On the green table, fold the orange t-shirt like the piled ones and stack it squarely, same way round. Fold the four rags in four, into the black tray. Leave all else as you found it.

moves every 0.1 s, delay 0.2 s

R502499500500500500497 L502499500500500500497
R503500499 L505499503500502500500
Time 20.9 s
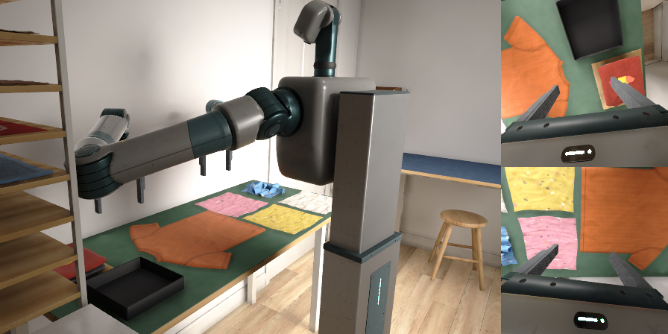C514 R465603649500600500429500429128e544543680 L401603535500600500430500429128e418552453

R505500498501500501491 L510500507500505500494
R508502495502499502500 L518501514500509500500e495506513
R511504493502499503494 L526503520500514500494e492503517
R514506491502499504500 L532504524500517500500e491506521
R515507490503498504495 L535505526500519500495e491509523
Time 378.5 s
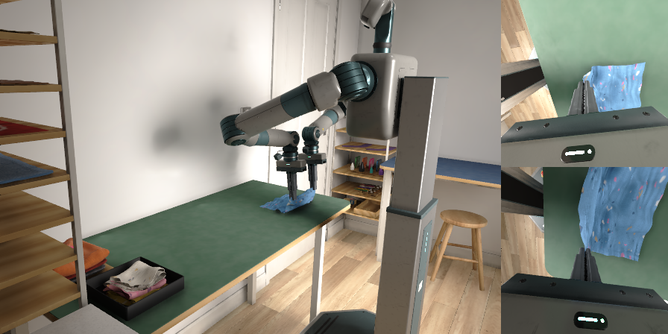C514 R578634701511599491420514559003e623539767 L549635662511599492420514559002e487549605

R477496515494500492500 L478497515495500492500
R477501515494500492500 L477501516494500492500
R478505515495500493500 L477505515494500492500
R477509515495500493500 L478509515495500493500
R478511515495500493500 L479511514495499493500
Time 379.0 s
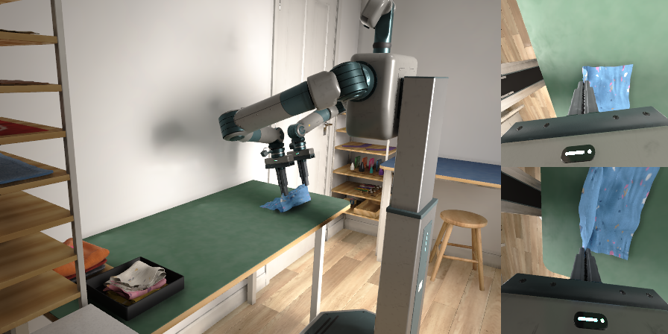C514 R569632708521596483422527557003e618536767 L540632669521596484423526558002e486546607

R480513514495500493500 L480513514496500494500
R481514514496500494500 L480513513496500494500
R481515513497500495500 L481515513497500495500
R482517513497500496500 L482517512497500496500
R482519512498500497500 L482519511497500496500
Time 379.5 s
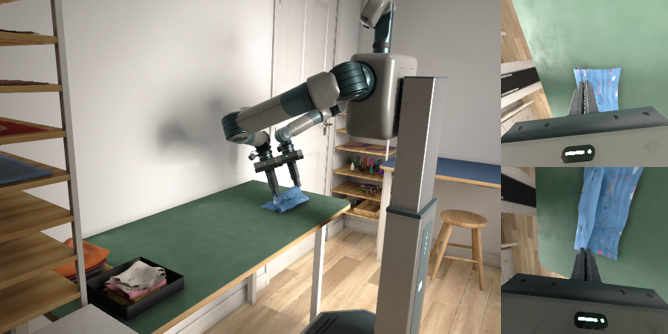C514 R561636714530592476425538554003e611539763 L532637675530593478426538555002e489548612

R484521511498500497500 L483521511497500497500
R485521510498500497500 L485520510498500497500
R488519509498500497500 L488519509498500497500
R490515506 L491516506
R494512504499500498500 L493512504
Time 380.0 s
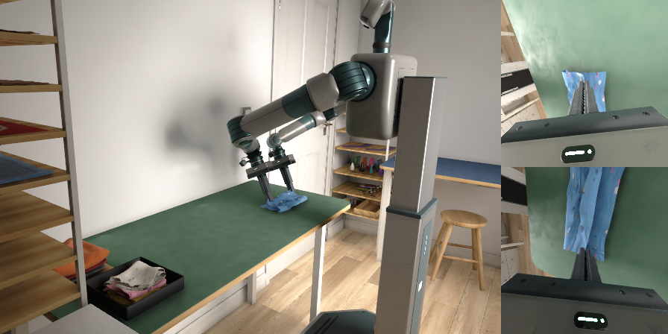C514 R554644719535590473428544553003e604544757 L525644680536590473428545553002e494552619

R496507502 L496507502
L498503500500500500500
hold
hold
hold
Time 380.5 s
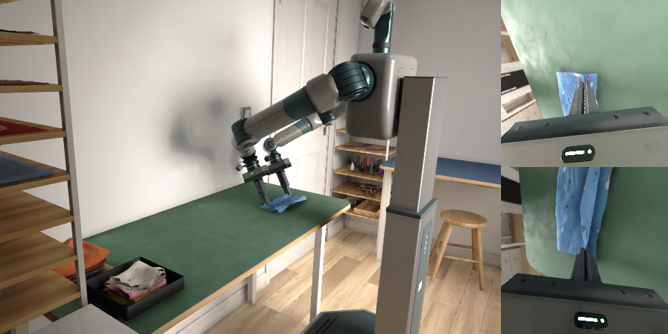C514 R551649721537588471429547552003e600548753 L523649682538588472429547553002e498555622

hold
R502498498500500500508 L502498498500500500509
R504497497500500500519 L503497497500500500520e499497502
R505496496 L505496496
R505495496 L505495496
R502491499 L502491499
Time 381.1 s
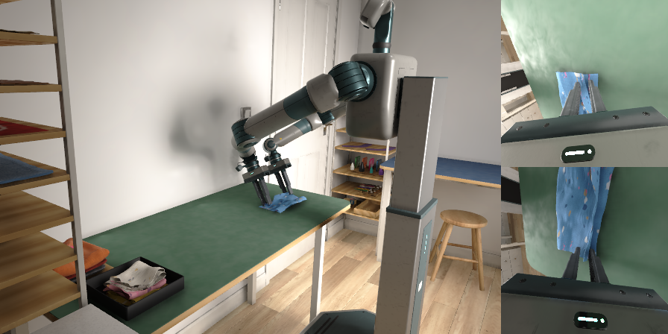C514 R551649721537588471429547552022e600548753 L523649682538588472429547552022e498555622

R497486502 L497486502
R494480504 L494480505
R492477506501500501497 L492478505501500501496
R493482505503500504500 L493482504503500504500
R495489503506500509496e507485511 L495489503506500509496
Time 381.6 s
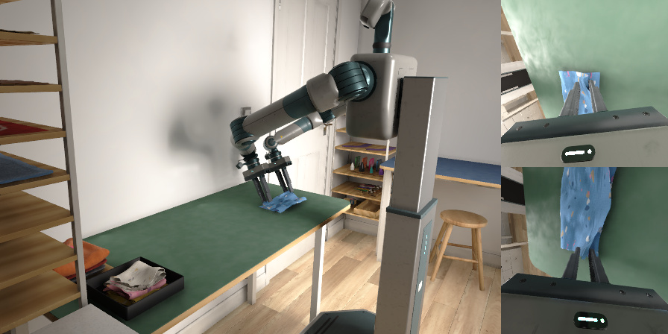C514 R551645721537588471429547552022e600546755 L523645682538588472429547552022e496552622

R498495500509500512500 L498495500508500512500
R502498498510500514497 L501498498510500514496
R505499497511500515500 L504499496511500515500
R507499495511500516497 L507499495511500516500
R511500492511500516500 L511499493511500515500e490493483
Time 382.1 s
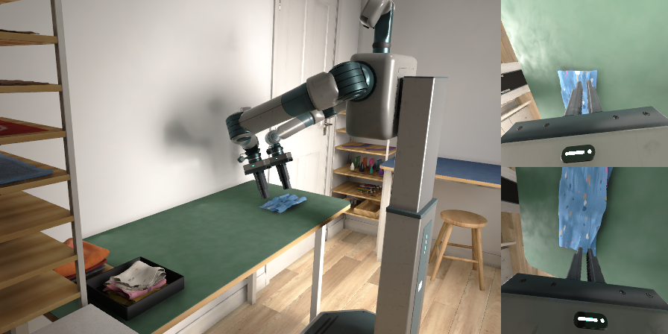C514 R550641722528594478425535555012e604540759 L521641683528594479425535555011e492548618

R514500489510500515500 L515499490511500515496e492496485
R516499487509500514500 L517499488510500513500e493497486
R517499486508500513500 L518499487509500512500
R515498487507500510500 L516499489508500510500
R513499489505500508503 L514499491506500507500
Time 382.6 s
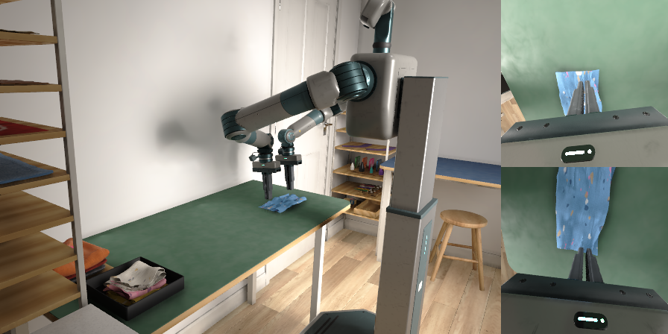C514 R553641720509599493420511559007e613537764 L524641680508599493420511559004e488546611

R509499493503500505503 L510500493
R505499496502500503497 L506500496502500502500
R502499498501500501500
L501499499
hold
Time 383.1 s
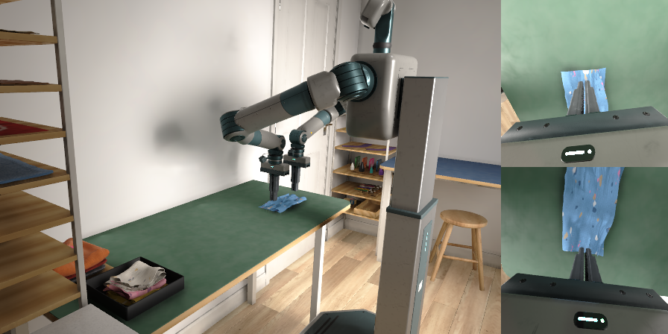C514 R558641716498600500419499559005e618539766 L529641677499600501420499559004e487547608

hold
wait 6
R503501497 L503502497
R506504495 L505504495500500501500
R510508493501500501500 L508509492
R511512492501500502500 L509512490501500502500
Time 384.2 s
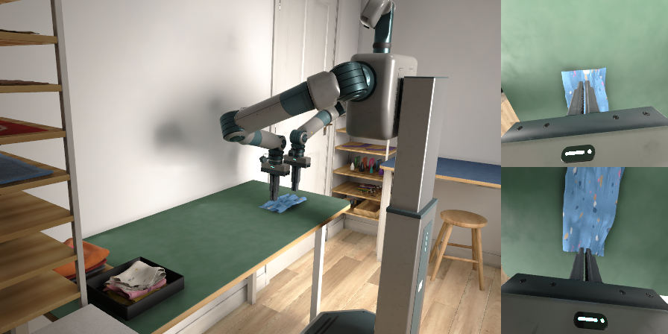C514 R558641716498600500419498559005e618539766 L529642677499600501419498559004e487547608

R511515492502500502500 L509515491501500502500
R509517493501500502500 L507516492502500502500
R505516495501500502500 L505516495
R503515497 L502515497501500501500
R501513498 L501513498
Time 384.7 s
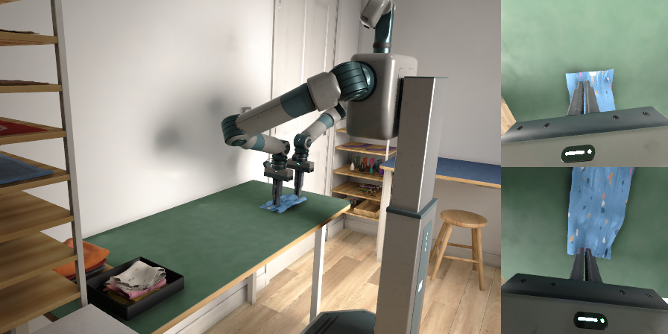C514 R561647713496600502419496559005e620543765 L532647674497600502420496559004e489551607

R500510500500500500512 L500510499500500500512
R498506501 L498506501
R496503503500500500518 L495503503500500500518
R494500504e493496499 L493501504
R493500505500500500512e493496499 L492501505500500500513
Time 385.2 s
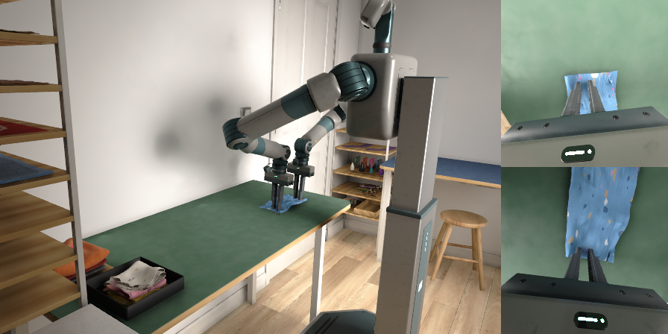C514 R561651713496600502419495559029e620546764 L532651674496600503420495559028e490554606

R491500506 L490501506500500500500
R491500506500500499513 L491501506500500500512
R490500506 L490500506
R491500506500500500513 L492500505500500500512
R490500506500500500500 L490500506
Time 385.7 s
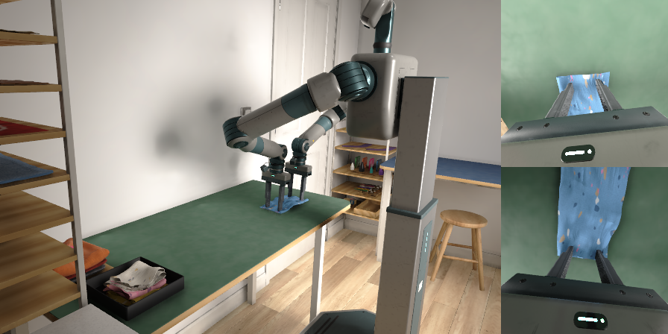C514 R559651715497600502419496559056e618544764 L529651676497600502420497559056e490553607

R491500506500500500512 L491500505500500500513
R491500506 L491500505
R492499506500500500513 L491500505500500500513
R491499506 L490500505
R492499505 L491500505
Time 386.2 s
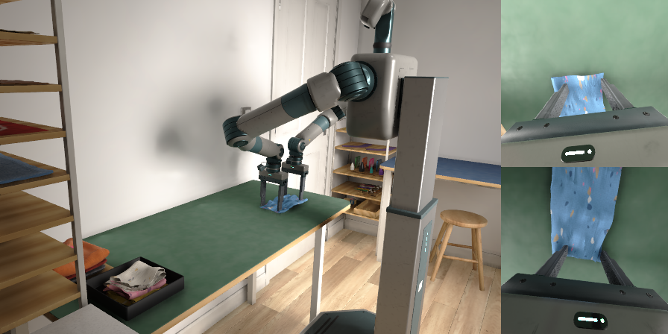C514 R555651718498600501419497559093e616544763 L526651678498600502420497559093e490552608

hold
R496499502
hold
hold
R500500499
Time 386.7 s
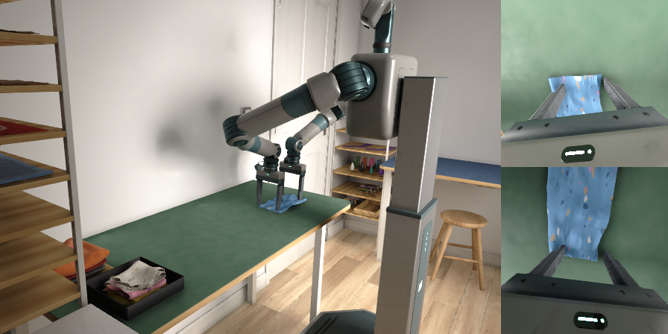C514 R553651720498600501419498559094e615543763 L524651680498600501420498559094e490551609

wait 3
R500491499500500500497 L499492500501500500497e497493502
R500481499500500500495 L499483500
R500470500 L500474500501498500495
R502463500 L501470499500496500492
R507464502 L501473497500490500500
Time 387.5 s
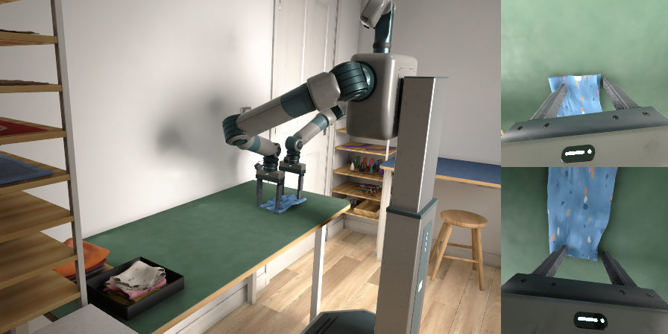C514 R553649720498600501419498559089e615542763 L523650680498600502420497559091e489550609

R512468505500500499497 L501478496499484499495
R520474510 L501484495499479499500
R527478515499500499500e526481515 L501487494499477499494
R535480519e535480517 L501489493500476499500
R541482522499500499496 L502490491500476499495
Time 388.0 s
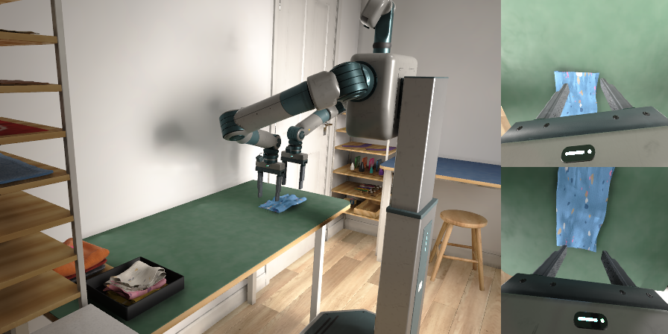C514 R555637721498600501419498559086e619535767 L523640680498600501412498548078e487546608

R545483524 L501492491500476499500
R547485525 L501493491500476499495
R547486525 L502495492500476499500
R547487525499500499500 L502496493500476499495
R544487523499501499500 L502497494500476500500e501505495
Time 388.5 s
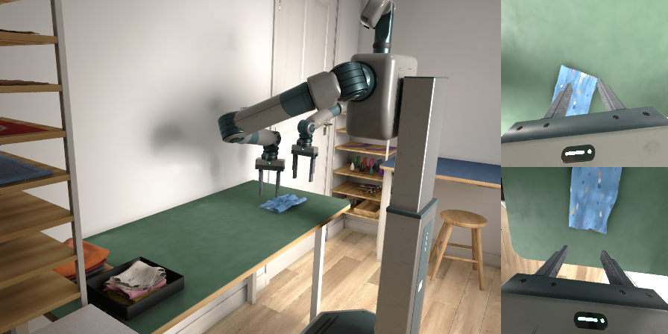C514 R570630729498600500419499559082e635528773 L524637677499600500402499518062e486548604

R542488522500502499497 L502498495500476500497
R539488520500503499500e542484503 L502498496500476500500
R538488519500503499500 L503500496500476499496
R537488518500504499500 L503500497500476499500
R537489518500504499500 L503501497500477499497
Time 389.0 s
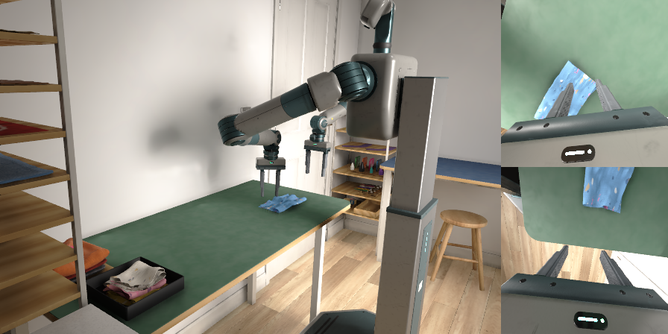C514 R587626738499600499420500560079e656523776 L524636675500600500401500486054e486550601

R538489518500504499500 L502501498501477499500
R538490518500504500500 L502501498501476500496
R538490518500504500500 L502502497501476500500
R538490517500504500500 L502502497500476500496
R538491517501504500500 L502503498500476499500
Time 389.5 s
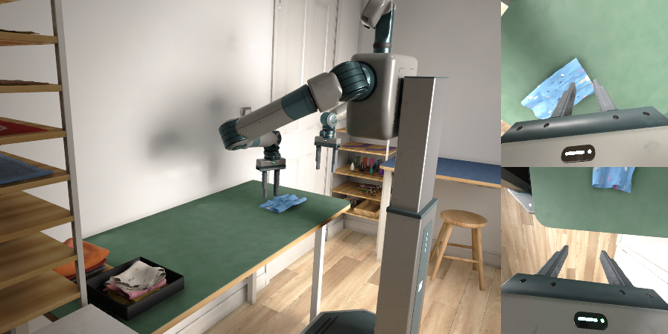C514 R602622746500600499423500564079e673517774 L525636675501600501410501456043e488554599

R537492517501504500500 L502504498500476499500
R534493515500504500500 L501505498501478500500e504508497
R531494513500504499500 L501505498501481500496
R525495510 L501504499501485500500
R519496508 L501503499500488500500
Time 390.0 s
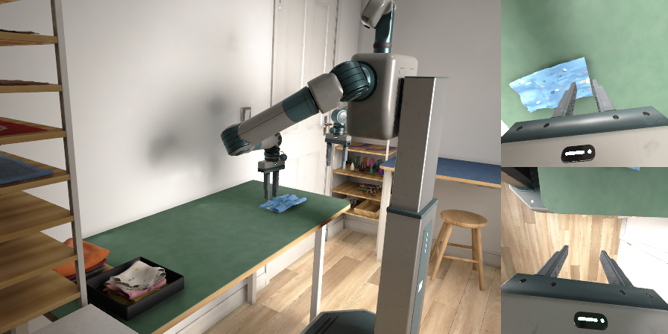C514 R616619752499600499427500568079e691514770 L526638674501600501429502430039e490558597

R512497505500501500500 L500502499
L500501499500496500500
hold
hold
hold
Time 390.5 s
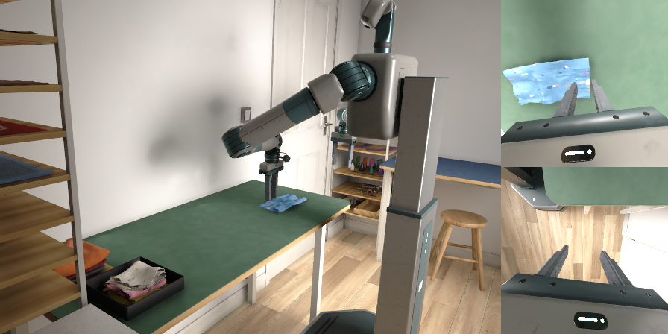C514 R623618755500600499429500570079e699512766 L526639674501600502440502420035e491560596

L501503499
L501507499
L500513499
L500517499
L500520499
L500521499
